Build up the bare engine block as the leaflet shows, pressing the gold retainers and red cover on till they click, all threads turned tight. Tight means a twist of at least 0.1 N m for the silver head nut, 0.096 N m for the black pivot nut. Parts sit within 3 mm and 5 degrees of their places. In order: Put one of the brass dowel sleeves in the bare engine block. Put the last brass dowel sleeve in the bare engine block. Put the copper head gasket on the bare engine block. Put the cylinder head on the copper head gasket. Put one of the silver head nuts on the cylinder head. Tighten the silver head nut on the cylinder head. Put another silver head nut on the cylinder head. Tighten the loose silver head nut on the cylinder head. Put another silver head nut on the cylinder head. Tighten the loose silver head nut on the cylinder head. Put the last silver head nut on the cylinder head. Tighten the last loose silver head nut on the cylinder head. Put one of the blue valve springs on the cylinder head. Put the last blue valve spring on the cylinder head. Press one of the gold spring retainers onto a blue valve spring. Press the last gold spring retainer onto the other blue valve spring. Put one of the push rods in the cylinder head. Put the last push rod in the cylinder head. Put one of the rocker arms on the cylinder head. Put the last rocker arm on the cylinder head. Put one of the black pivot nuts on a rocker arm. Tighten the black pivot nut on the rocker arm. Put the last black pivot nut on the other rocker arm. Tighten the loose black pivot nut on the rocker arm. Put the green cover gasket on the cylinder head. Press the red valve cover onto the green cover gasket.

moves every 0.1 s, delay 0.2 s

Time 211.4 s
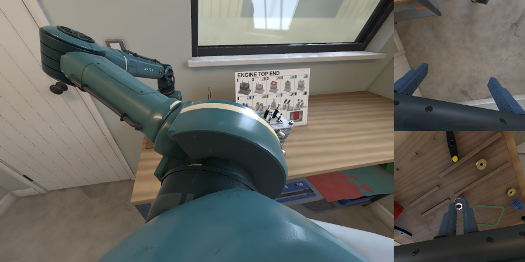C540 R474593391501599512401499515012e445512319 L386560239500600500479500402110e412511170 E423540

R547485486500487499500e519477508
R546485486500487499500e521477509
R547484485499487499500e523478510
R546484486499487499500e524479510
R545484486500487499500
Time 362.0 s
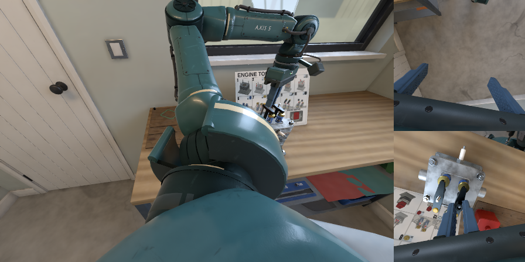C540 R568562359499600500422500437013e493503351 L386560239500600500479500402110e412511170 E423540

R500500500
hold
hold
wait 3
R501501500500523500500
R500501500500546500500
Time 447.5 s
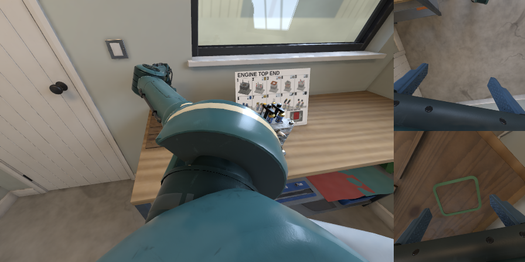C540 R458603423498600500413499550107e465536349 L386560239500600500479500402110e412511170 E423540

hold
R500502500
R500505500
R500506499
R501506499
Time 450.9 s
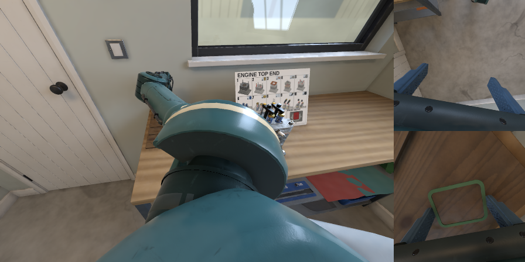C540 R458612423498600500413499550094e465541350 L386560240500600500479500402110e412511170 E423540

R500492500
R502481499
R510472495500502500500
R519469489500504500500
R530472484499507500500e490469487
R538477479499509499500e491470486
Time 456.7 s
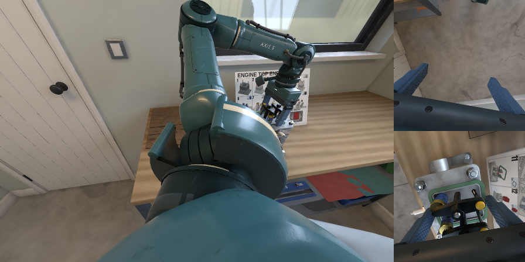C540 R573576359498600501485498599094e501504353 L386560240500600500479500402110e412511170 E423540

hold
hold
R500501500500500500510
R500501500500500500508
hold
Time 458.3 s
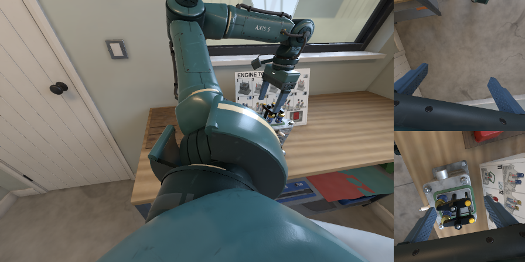C540 R563561364499600501484499599087e488499347 L386560240500600500479500402110e411511170 E423540

R462531520
R462531520500499500500
R461531520500499500500e479508493
R462530520500499501500
R464528519
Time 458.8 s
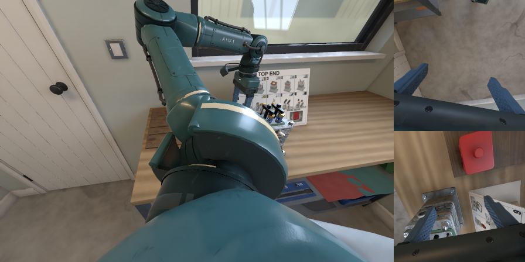C540 R541575375499600500483500598087e474504344 L386560240500600500479500402110e412511170 E423540

R468525517501499500500
R475519513
R482513509500499501500
R491507505
hold
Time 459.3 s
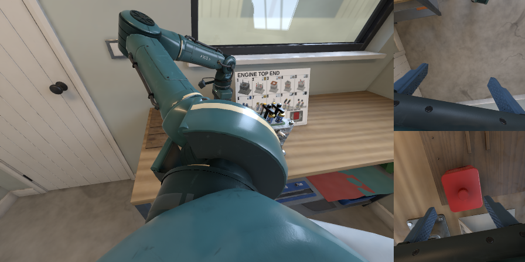C540 R524588384498600500481500598087e467509342 L386560239500600500479500402110e412511170 E423540

R500500500
hold
R500501500
R501508500500500499500
R501516500500501499500
R500520500e502504504
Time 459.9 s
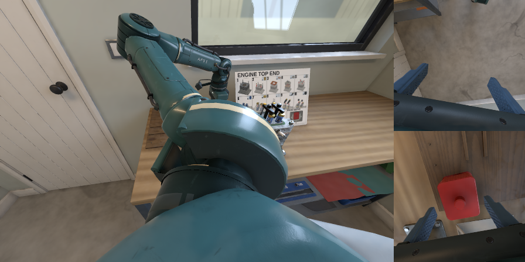C540 R523590385497600500481500598087e466510343 L386560240500600500479500402110e412511170 E423540

R500520500e504503505
R500517500
R500512500
R500506501
hold
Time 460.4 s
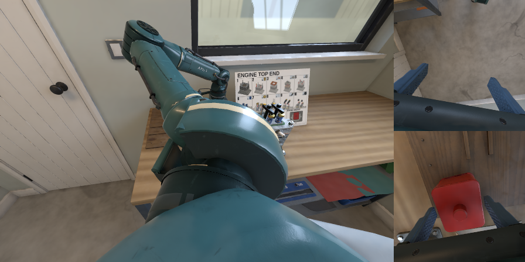C540 R523600384498600500482500598087e468513345 L386560240500600500479500402110e412511170 E423540

hold
R500500500501500500460
R500500500501500500460
R500500500500500500460
R500500500500500500460
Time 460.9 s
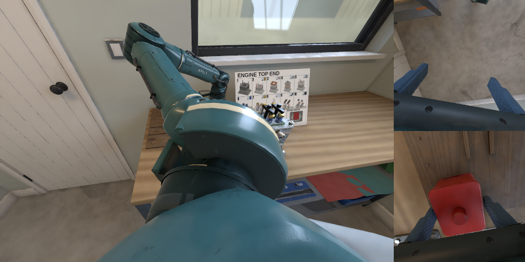C540 R523601385498600501482499598075e468513345 L386560239500600500479500402110e412511170 E423540

R500500500500500500490
R500500500500500500490
R500500500500500500490
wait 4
R500490500
R501478499
R504469497500497500500
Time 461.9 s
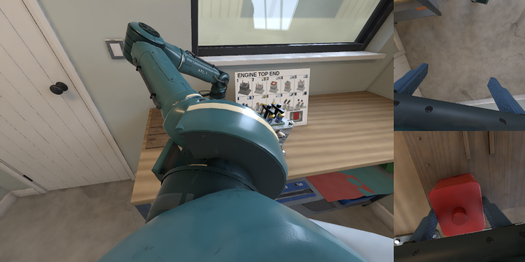C540 R523600384498600501482499598075e468513345 L386560239500600500479500402110e412511170 E423540

R509463495499493500500
R516460492499486500500e506481493
R521458489500480499500e511478493
R525457486500478500500e513478494
R526456486500477500500e515478495
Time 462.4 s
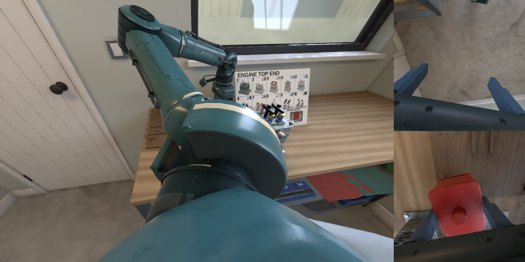C540 R529579381499600500462499593075e469504341 L386560239500600500479500402110e412511170 E423540

R527458486500477499500e517478494
R527460486500477499500e518478493
R527463486499477499500e520479493
R526465486499476499500
R526470486500476500500
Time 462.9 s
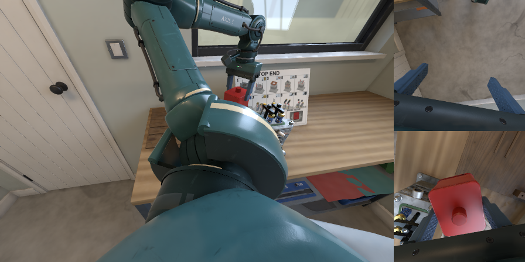C540 R545555373499600500423499564075e479492337 L386560240500600500479500402110e412511170 E423540

R527474486500477500500
R527481486500477500500e520491499
R527487486500476500500e517500506
R526495487500476500500e516505510
R526500487500477500500e516507512
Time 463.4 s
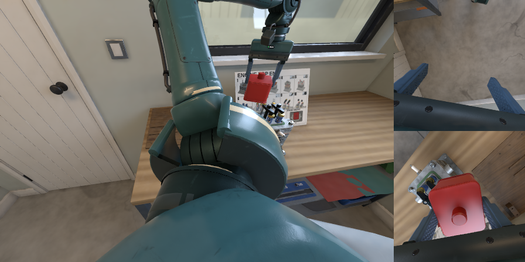C540 R559544366498600501404498528075e490485336 L386560239500600500479500402110e412511170 E423540

R524503487500479500500e515509513
R521505489500480499500e513510513
R516505492500484499500e510510511
R511504494500489500500e509505506
R506502497
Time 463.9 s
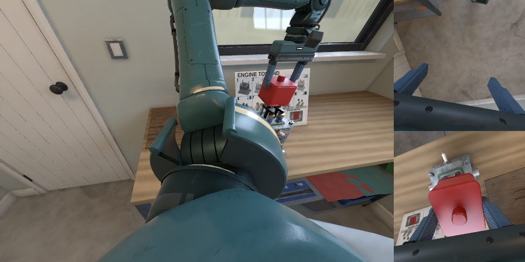C540 R571546360499600501401499489075e498489342 L386560239500600500479500402110e412511170 E423540

hold
R500500500
hold
R500501499
R500507499499499500500
R500514500
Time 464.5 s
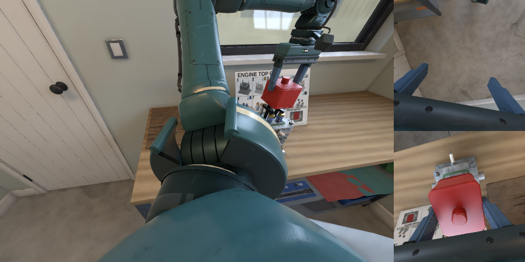C540 R573546359498600501401499485075e500490343 L386560239500600500479500402110e412511170 E423540

R500520500
R500523500
R500522500
R500519500
R500514500
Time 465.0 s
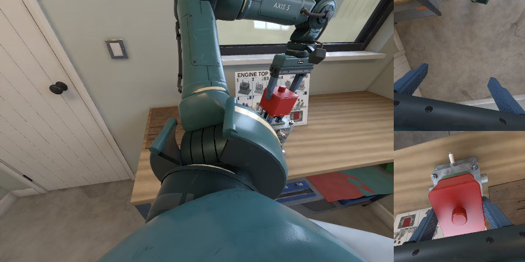C540 R573557359498600500401498484075e500492345 L386560239500600500479500402110e412511170 E423540

R500509500
R500505500
hold
hold
hold
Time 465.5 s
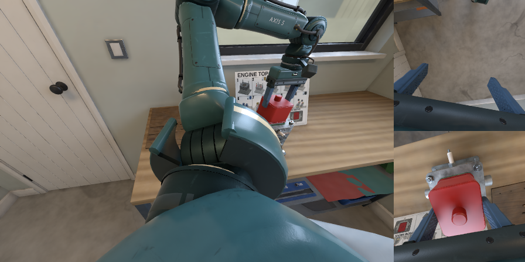C540 R573562359498600500401498484075e500494346 L386560239500600500479500402110e412511170 E423540

hold
R500501499
R500503499
R500505500
R500505500
hold
R500500500
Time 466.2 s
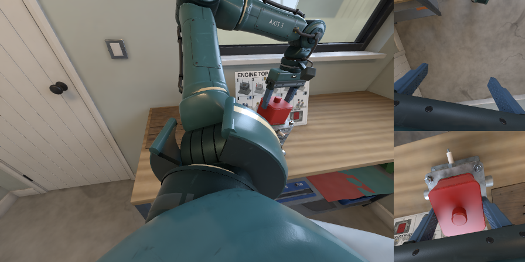C540 R573564359498600500401498484075e501494346 L386560239500600500479500402110e412511170 E423540

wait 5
R500501500
R500503500
R500505500
R500507500
R500509500
R500510500
hold
hold
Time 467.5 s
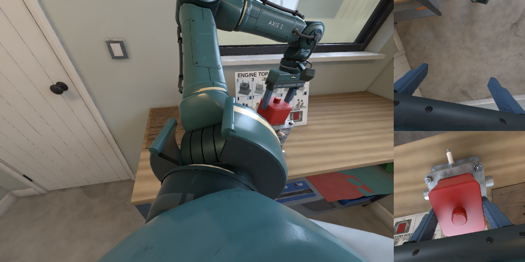C540 R573564359499600501401499484075e501494347 L386560240500600500479500402110e412511170 E423540

R500512500
R500514500
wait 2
R500511499
R500508499
R500505499
R500503499
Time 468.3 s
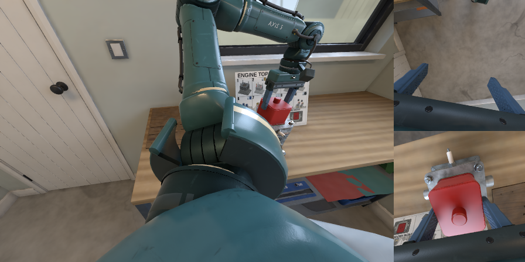C540 R573564359499600500401499484075e501494347 L386560240500600500479500402110e412511170 E423540

R500500499
R500497499
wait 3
R500499499500500500500
hold
hold
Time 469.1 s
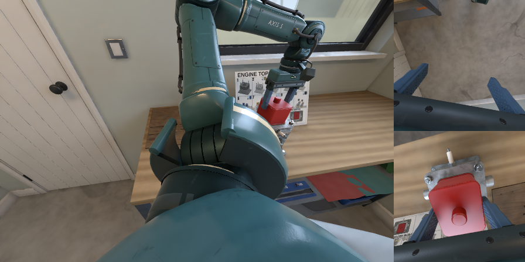C540 R573564359499600500401499484075e500494346 L386560239500600500479500402110e412511170 E423540

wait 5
R500500500500500500510
R500500500500500500508
hold
R500500500
hold
hold
R500490500500500500527
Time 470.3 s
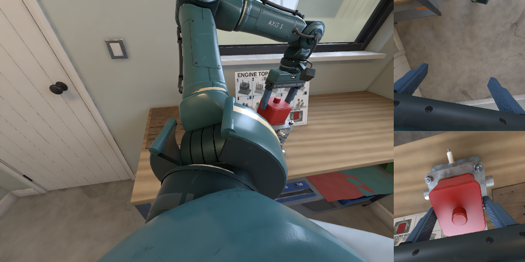C540 R573564359499600500401499484083e500494347 L386560239500600500479500402110e412511170 E423540

R500479499
R500470499
R500466499
R500464500
R500466499
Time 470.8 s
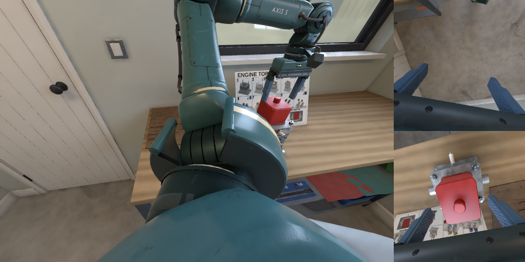C540 R573549359499600500401499484110e500492344 L386560239500600500479500402110e412511170 E423540

R500472499500501500500
R500480500
R500490501
R500497500
hold
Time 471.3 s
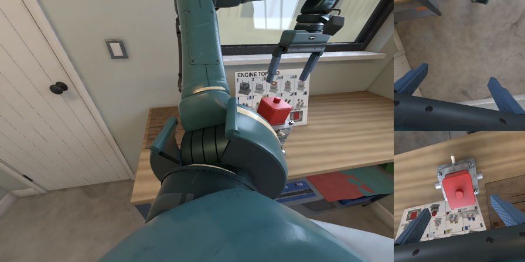C540 R573538359499600500401499485110e500489342 L386560240500600500479500402110e412511170 E423540

hold
hold
hold
hold
hold
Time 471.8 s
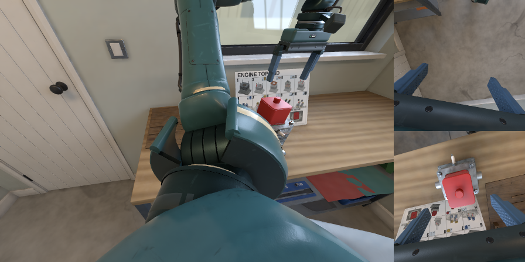C540 R573538359499600500401499485110e500489342 L386560240500600500479500402110e412511170 E423540

hold
hold
hold
